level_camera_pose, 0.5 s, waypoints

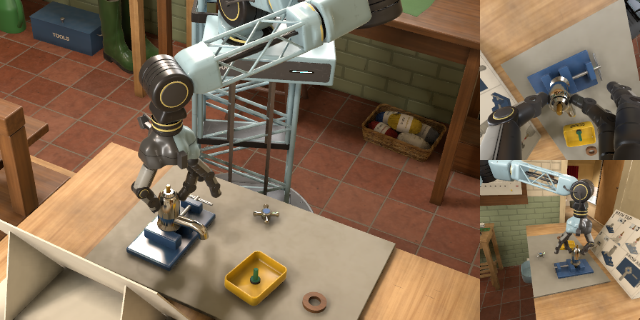R -107 1015 1138, 0 100 0, 83 0 56, 41, tips 0 -34 176, 30 94 176, 0 31 178, -30 95 176. Base. Camera 1144, 2 63 78, 100 -4 0
R473754534500600500583500556041t500500500i500500500m500500500r500500500 B500500500

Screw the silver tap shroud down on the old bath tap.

R473750534500600500579500561052t500493500i500508496m500507500r500507496
